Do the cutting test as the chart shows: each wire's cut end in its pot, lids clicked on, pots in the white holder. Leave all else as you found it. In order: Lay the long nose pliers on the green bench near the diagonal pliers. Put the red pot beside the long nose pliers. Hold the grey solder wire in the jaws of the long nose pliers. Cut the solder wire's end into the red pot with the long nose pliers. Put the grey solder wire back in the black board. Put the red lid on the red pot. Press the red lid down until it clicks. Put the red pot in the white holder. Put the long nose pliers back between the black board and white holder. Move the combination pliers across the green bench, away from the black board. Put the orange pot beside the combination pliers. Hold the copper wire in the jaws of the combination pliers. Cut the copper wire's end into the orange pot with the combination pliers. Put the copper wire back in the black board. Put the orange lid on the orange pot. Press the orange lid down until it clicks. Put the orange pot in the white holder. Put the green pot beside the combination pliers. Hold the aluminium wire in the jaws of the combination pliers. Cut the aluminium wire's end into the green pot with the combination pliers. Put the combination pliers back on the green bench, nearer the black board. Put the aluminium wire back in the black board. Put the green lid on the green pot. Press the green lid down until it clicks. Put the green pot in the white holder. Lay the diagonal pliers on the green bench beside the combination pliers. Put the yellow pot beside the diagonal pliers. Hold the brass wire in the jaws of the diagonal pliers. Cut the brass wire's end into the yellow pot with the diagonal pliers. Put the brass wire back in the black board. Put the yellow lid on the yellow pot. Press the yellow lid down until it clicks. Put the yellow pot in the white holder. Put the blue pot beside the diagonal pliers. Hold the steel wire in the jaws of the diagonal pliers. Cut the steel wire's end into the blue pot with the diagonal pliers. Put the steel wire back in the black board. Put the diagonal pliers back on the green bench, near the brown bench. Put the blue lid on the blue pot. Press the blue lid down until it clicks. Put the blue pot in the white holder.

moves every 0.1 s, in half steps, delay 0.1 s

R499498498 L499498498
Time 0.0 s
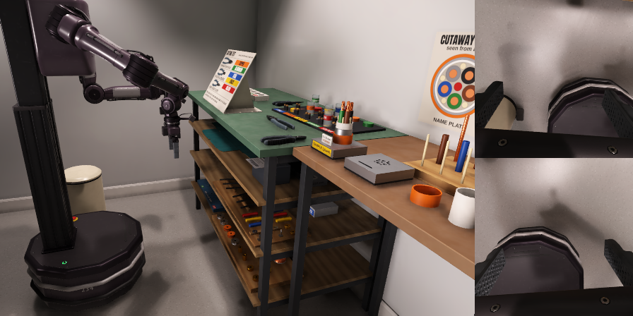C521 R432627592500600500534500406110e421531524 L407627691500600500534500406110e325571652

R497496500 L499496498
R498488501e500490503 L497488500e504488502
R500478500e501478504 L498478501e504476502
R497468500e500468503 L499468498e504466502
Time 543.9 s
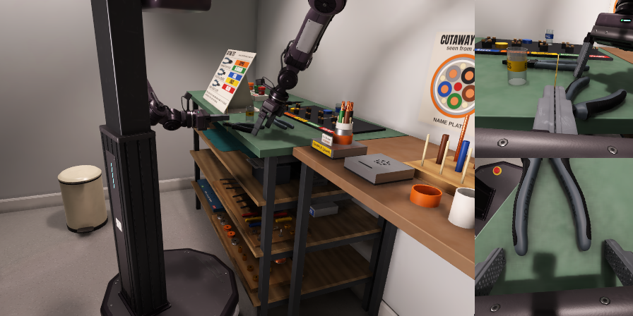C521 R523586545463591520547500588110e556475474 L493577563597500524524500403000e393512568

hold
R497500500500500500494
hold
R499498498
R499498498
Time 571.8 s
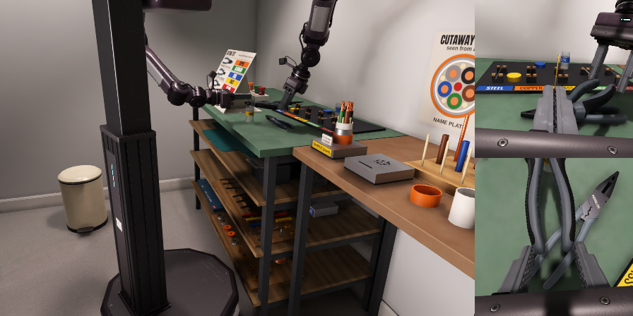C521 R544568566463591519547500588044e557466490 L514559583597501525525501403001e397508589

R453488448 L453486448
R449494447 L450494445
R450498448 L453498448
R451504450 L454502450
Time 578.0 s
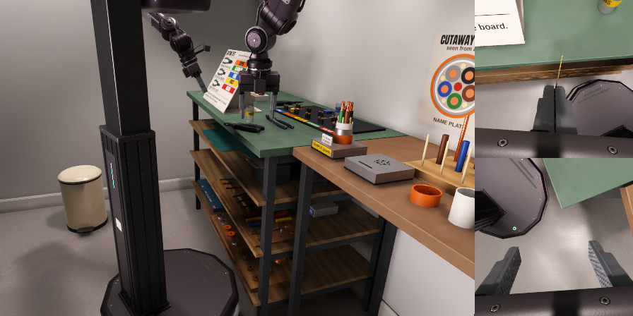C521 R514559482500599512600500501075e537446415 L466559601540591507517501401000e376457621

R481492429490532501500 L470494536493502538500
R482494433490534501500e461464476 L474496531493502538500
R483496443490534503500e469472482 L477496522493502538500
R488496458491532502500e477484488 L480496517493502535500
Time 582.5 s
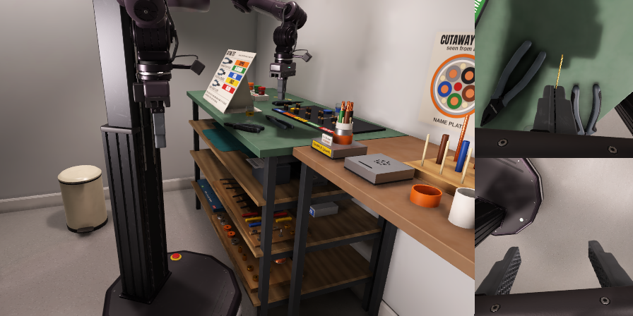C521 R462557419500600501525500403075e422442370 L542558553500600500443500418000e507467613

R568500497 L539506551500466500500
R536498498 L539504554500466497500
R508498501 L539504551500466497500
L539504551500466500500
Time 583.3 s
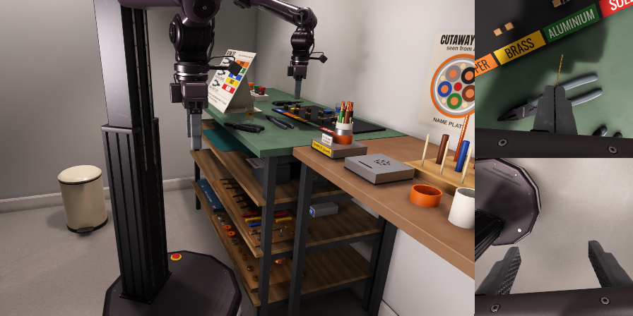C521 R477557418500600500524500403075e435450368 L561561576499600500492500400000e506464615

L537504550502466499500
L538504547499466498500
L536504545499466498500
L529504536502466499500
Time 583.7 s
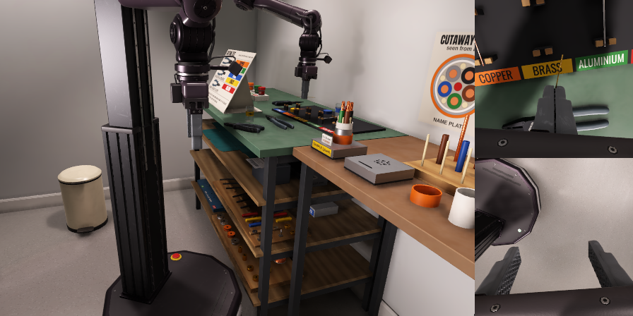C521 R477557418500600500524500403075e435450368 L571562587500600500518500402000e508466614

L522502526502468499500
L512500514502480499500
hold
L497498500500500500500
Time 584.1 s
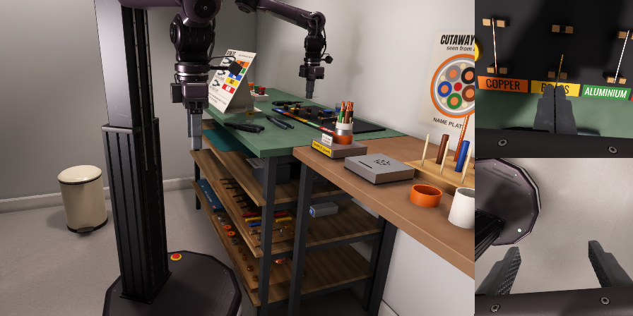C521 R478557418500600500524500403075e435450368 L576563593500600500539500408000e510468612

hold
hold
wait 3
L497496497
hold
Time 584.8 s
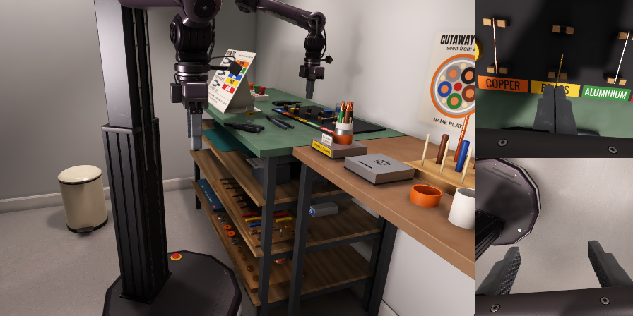C521 R477557418500600500524500403075e435450368 L576563593500600500539500408000e510468612

L497498500
hold
hold
L513526502500498500500
L526552506
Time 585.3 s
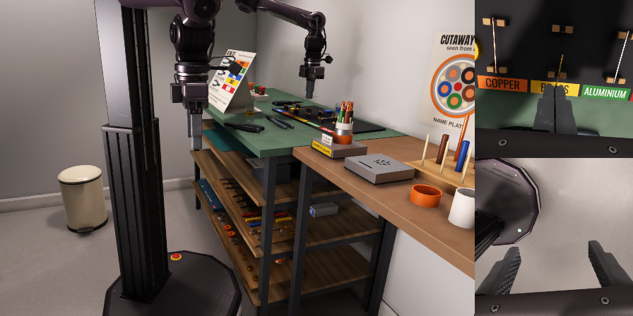C521 R477557418500600500524500403075e435450368 L576564593500600500540500408000e510468612

L527558503500498500500
L518552503
L508546501
L498538501
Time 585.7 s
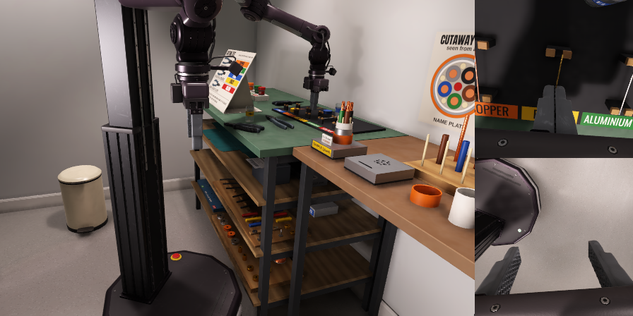C521 R478557418500600500524500403075e435450368 L582576594499600500541500409000e515475604

L497520500
L497504500
hold
R499500498
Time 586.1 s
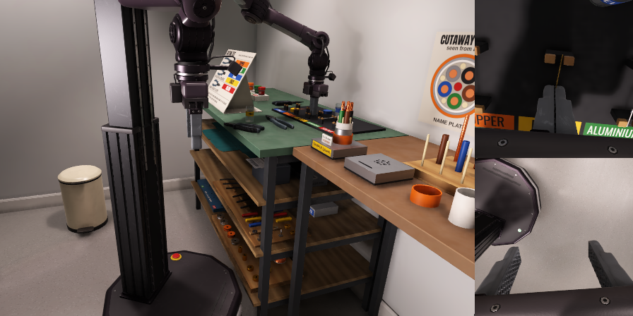C521 R477557418500600500524500403075e435449368 L582581594500600500541500409000e516478601

L497498500500500500514
hold
L497498500
hold
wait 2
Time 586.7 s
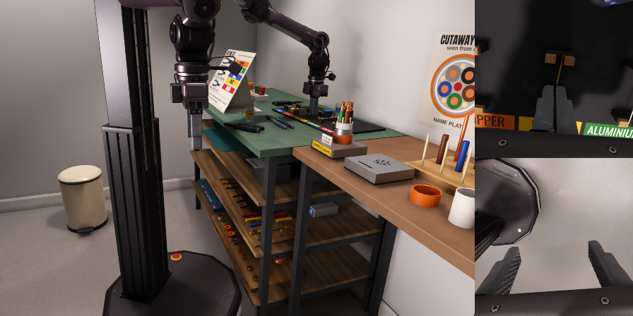C521 R477557418500600500524500403075e435449368 L582581594500600500541500409008e516478601

hold
hold
L499492498
L499466498
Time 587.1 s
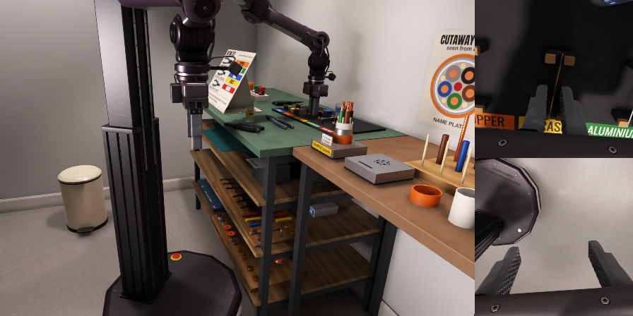C521 R477557418500600500524500403075e435449368 L582581594500600500541500409014e516478601

L498434501
L497416503
L496416501
L496446498
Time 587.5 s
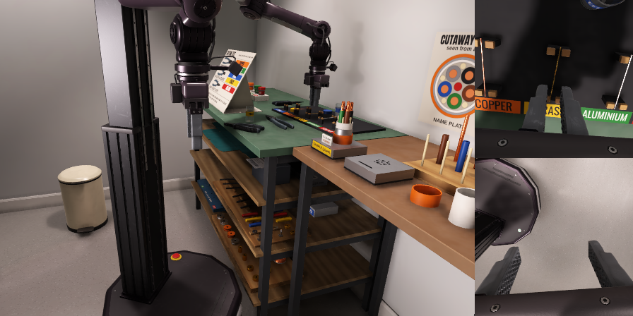C521 R478557418500600500524500403075e435449368 L582569594500600500541500409014e514473606

hold
L499498498
hold
L498498501500502500540
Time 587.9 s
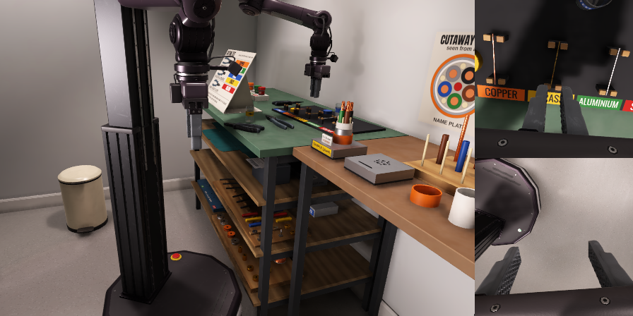C521 R477557418500600500524500403075e435450368 L582562594500600500541500409014e514470608

R503498500 L494498508500514500540
R507498499500498497500 L490500513500528500540
L489500520502536499540
R500500500500498500500 L488500523499536498540
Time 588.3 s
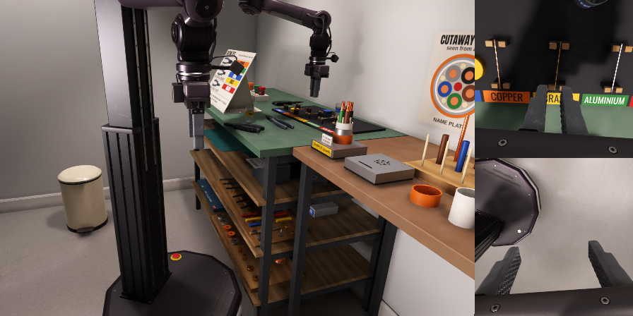C521 R479557418500600500525500403075e436450368 L581562596499600500531500405014e513469609

L487498525499536498532
L485500529500536500500
L484500530500536500500
L483498533500534500500
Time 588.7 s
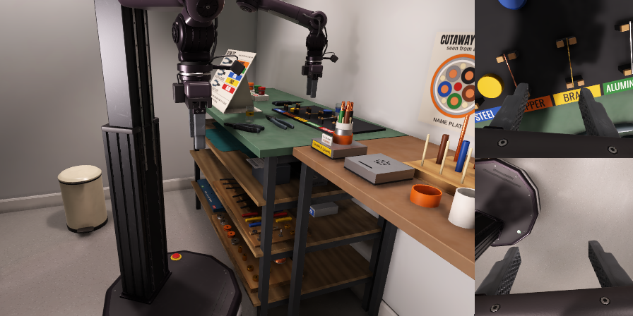C521 R479557418500600500525500403075e436450368 L579562601500600500503500400055e511466611

L485498531500534500500
L483500533500536500500
L483500533500536500500
L485498531500536500500
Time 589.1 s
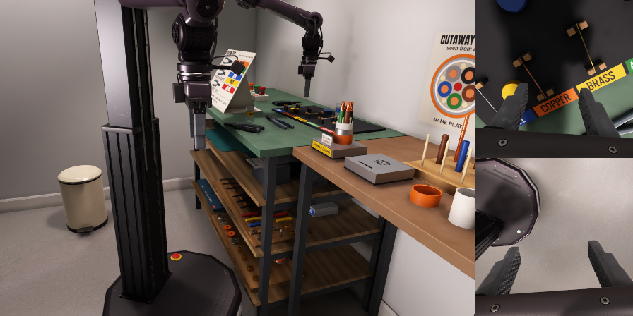C521 R479557418500600500525500403075e436450368 L576562609500600500476500403055e508464614

L484498530502536499500
L485500531502534499500
L485500531500534500500
L482498531500536500500
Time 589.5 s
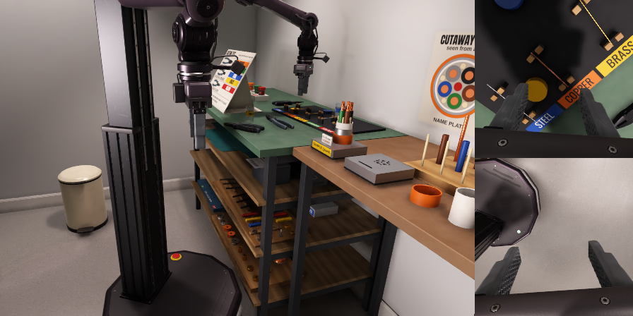C521 R479557418500600500525500403075e436450368 L573563616500600500450500413055e506461616

L483498533500536500500
L484500530500536500500
L485498529500536500500
L487498527500536500500
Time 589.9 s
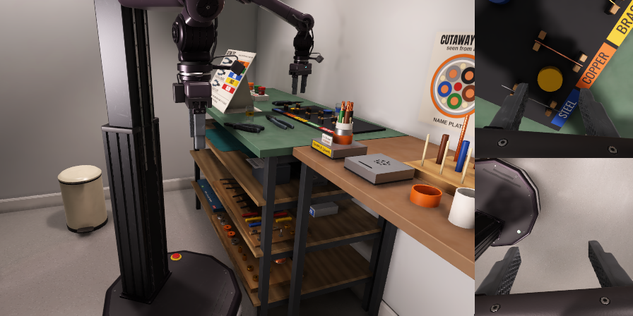C521 R479557418500600500525500403075e436450368 L570563623500600500428500430055e505458617

L488498523500534500500
L490498519500534500500
L490498516499536498500
L490498513500534500500
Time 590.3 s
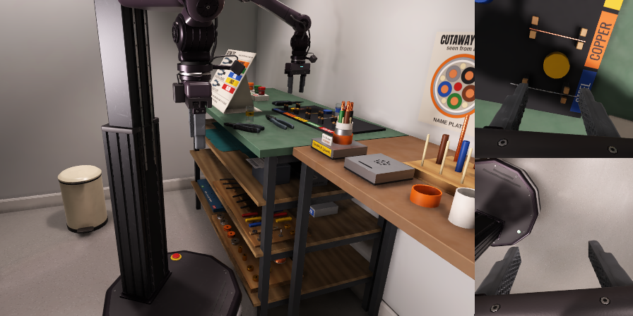C521 R479557418500600500525500403075e436450368 L568563629500600500412499452055e504457618

L494498508502520499500
L497498500
L496498498500500500500
hold
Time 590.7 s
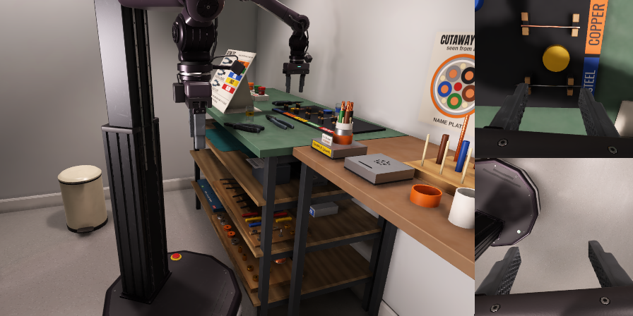C521 R479557418500600500525500403075e436450368 L567563631500600500406500467055e504456618

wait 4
R497500497
hold
hold
hold
L501522489
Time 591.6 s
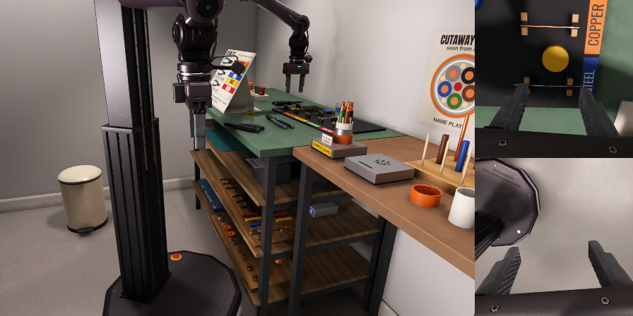C521 R479557418500600500525500403075e436450368 L567563631500600500406500467055e504456618

L503546479
L503554476e523532480
L503552482
L502546487502500499500
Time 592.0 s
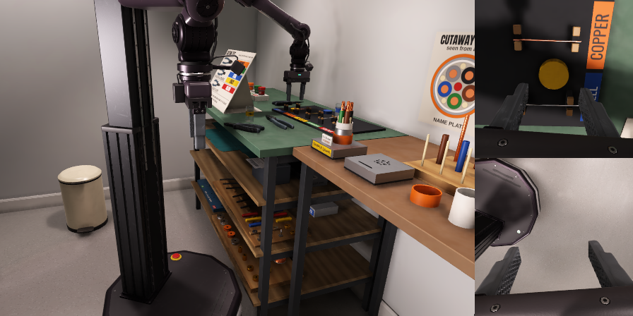C521 R479557418500600500525500403075e436450368 L568573627500600499406500467055e507462615

R496500498 L498540494
L497534497
L496530498
L497518500
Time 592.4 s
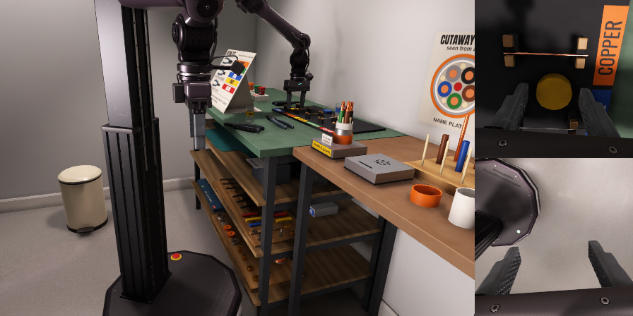C521 R479557417500600500525500403075e436450368 L568582626500600500406500467055e510468611

hold
hold
hold
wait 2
L497498497500500500460
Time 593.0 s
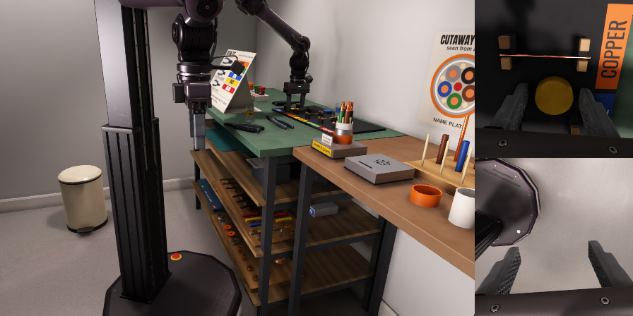C521 R479557417500600500525500403075e436450368 L568584626500600500406500467055e510470610

L497498497500500500460
L499498498500500500460
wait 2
L497498500500500500460
L497498500500500500490
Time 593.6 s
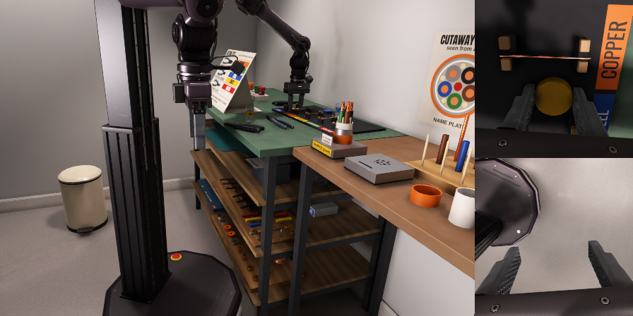C521 R479557417500600500525500403075e436450368 L568584626500600500406500467040e511470610

L496498498500500500490
L497498497502500499490
hold
L497498500
hold
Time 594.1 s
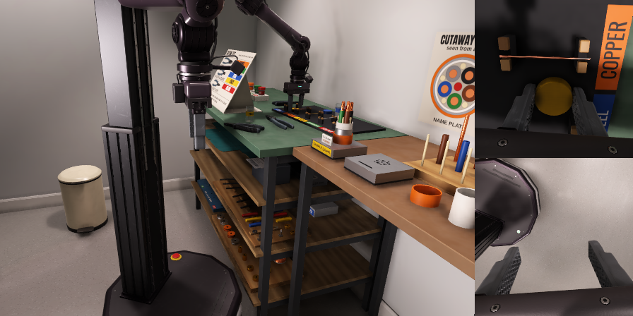C521 R479557417500600500525500403075e436450368 L568584626500600500406500467039e510470610

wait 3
L495468497
L491438492
L473424481
L452430462
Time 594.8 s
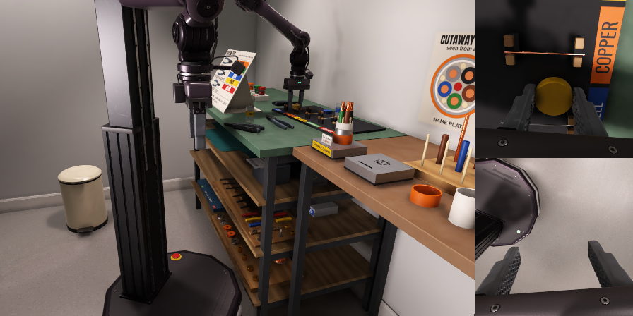C521 R479557418500600500525500403075e436450368 L568578625500600501406501467039e507464614

L437448449
L428468438
L423478435
L423482435
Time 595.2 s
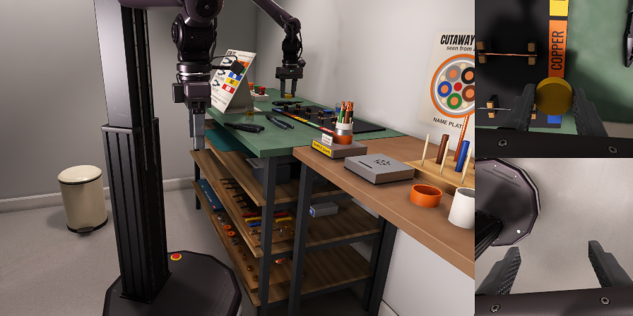C521 R479557418500600500525500403075e436450368 L555566615501600501406501467039e499448621

L424482436
L422482437
L421482436
L422482437
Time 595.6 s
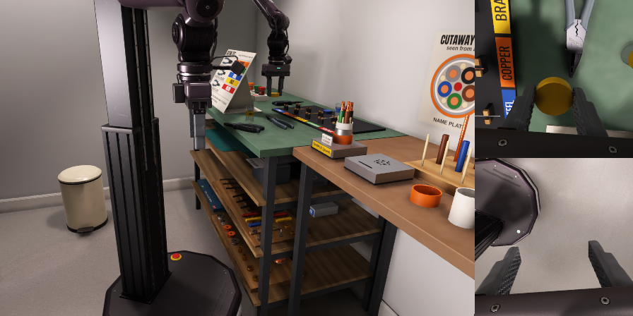C521 R479557417500600500525500403075e436450368 L539562601501600501406501467039e494436623

L424482439
L425482441
L437486449
L450490461498502501500
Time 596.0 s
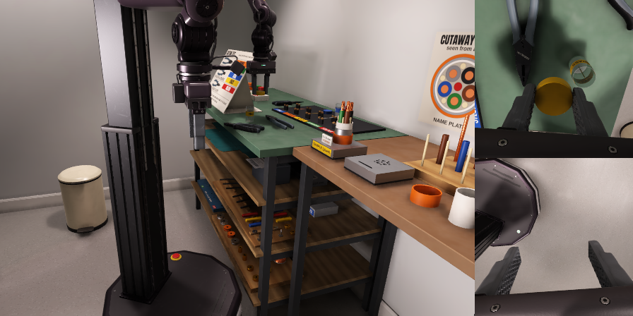C521 R479557417500600500525500403075e436450368 L522558587501600501406501467039e492430623

L473494478
hold
hold
hold
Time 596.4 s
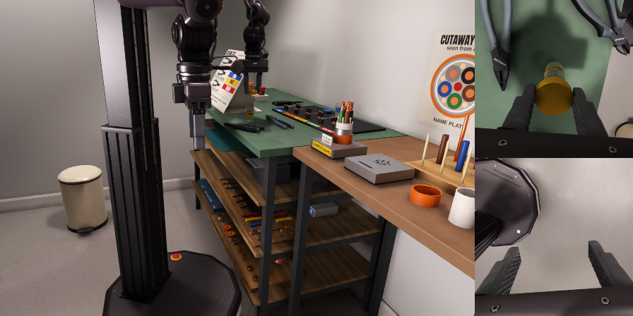C521 R479557417500600500525500403075e436450368 L516557581500600500405500468039e492429622

L497498500
L497498500
L495512504
L492538512
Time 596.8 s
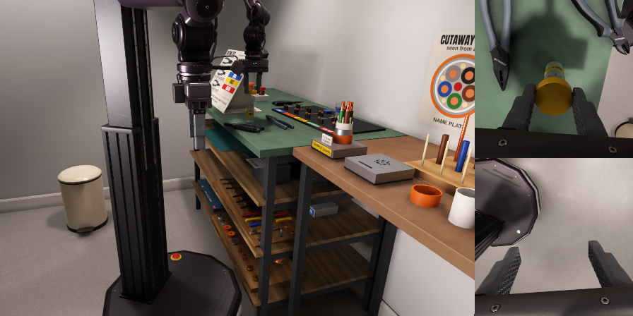C521 R479557417500600500525500403075e436450368 L516557582500600500405500468039e492429622

L490550513
L491544511
L492534507
L497528503
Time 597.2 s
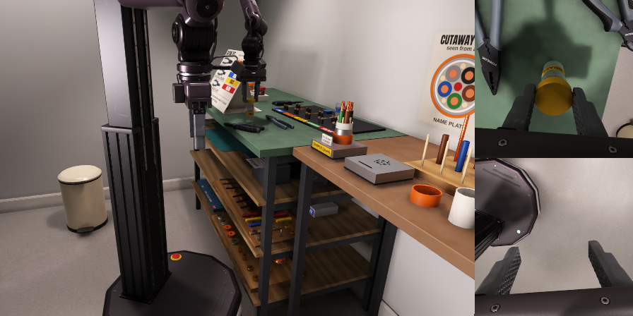C521 R479557417500600500525500403075e436450368 L514567584500600500405500468039e494435623

L497522500
L499518498
L499514498
L496514501
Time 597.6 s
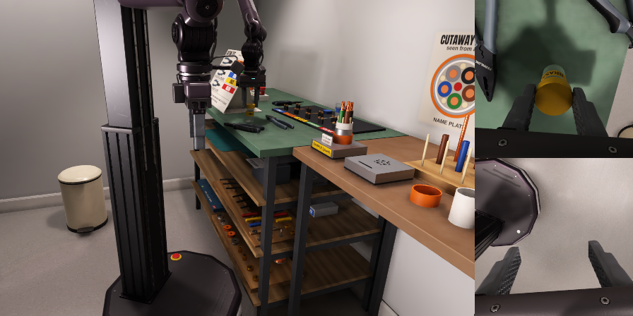C521 R479557417500600500525500403075e436450368 L514572584500600500405500468039e495440623

L497510500
L497504500
hold
hold
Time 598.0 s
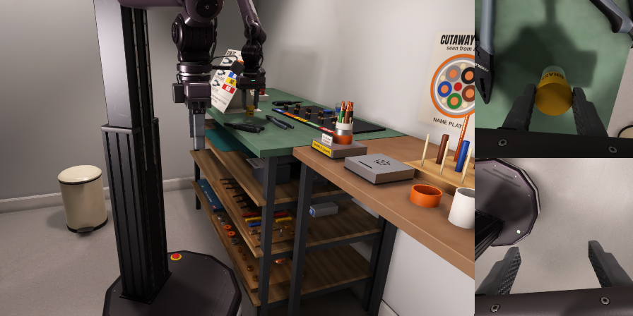C521 R479557417500600500525500403075e436450368 L514574584500600500405500468039e495441623

L498502501499500498510
L498502501499500498508
hold
hold
hold
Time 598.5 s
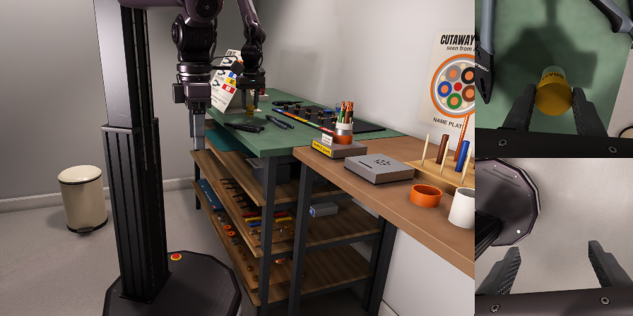C521 R479557417500600500525500403075e436450368 L514574584500600500405500468039e495441623

hold
L499494498
L499484498
L499478498
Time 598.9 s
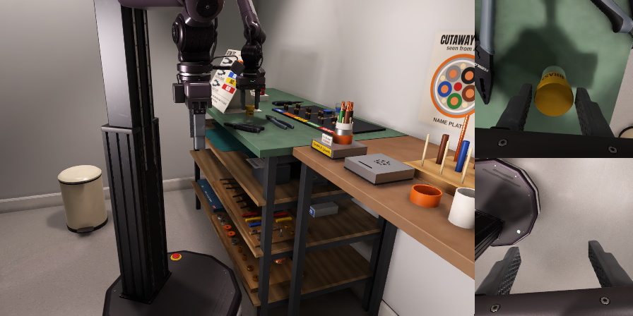C521 R479557417500600500525500403075e436450368 L514574584500600500405500468047e495441623

L497476500
L498482501
hold
hold
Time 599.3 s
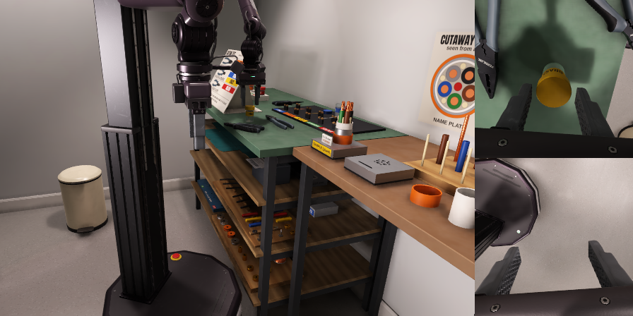C521 R479557417500600500525500403075e436450368 L514569584501600500405500468047e494437623

hold
hold
L497498500500500500464
hold
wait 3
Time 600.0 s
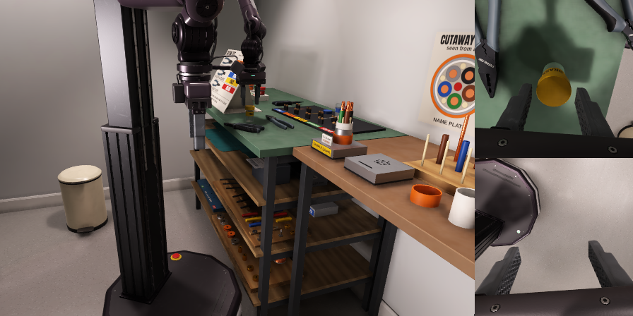C521 R479557417500600500525500403075e436450368 L514569584500600500405500468047e494437623

hold
L497500500
hold
hold
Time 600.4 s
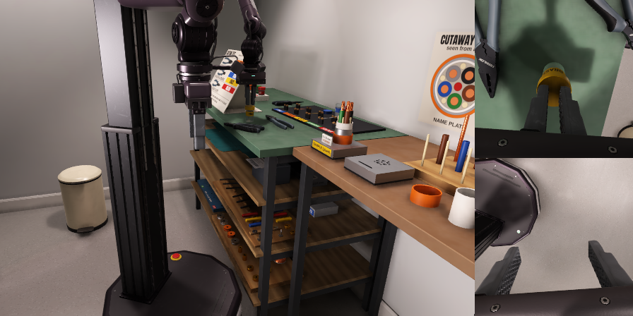C521 R479557417500600500525500403075e436450368 L514569584500600500405500468011e494437623

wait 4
L498504501
L498510501
L497514500
L499514498
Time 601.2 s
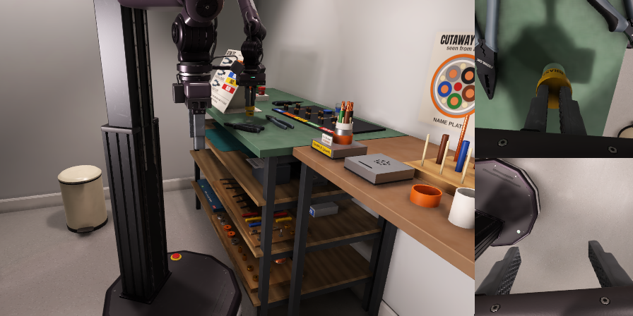C521 R479557417500600500525500403075e436450368 L514571584500600500405500468011e494438623

L497518500
L497522500
L497526500
L497528500
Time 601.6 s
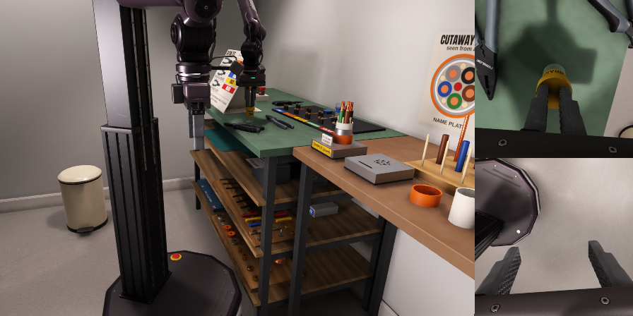C521 R478557417501600500525500403075e436450368 L514571584501600500405501468011e495439623

hold
hold
L497510503
L496494501
L497490500
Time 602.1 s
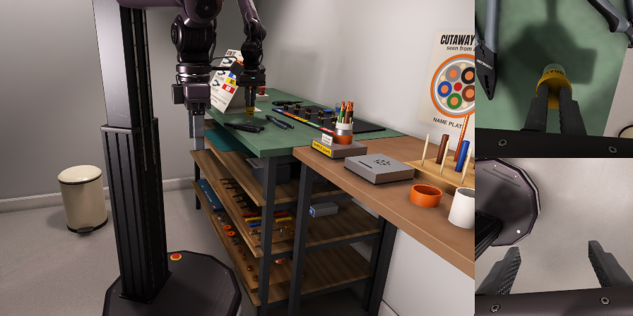C521 R479557417500600500525500403075e436450368 L514571584501600500405501468011e495439623

hold
hold
hold
L497498500500500500540
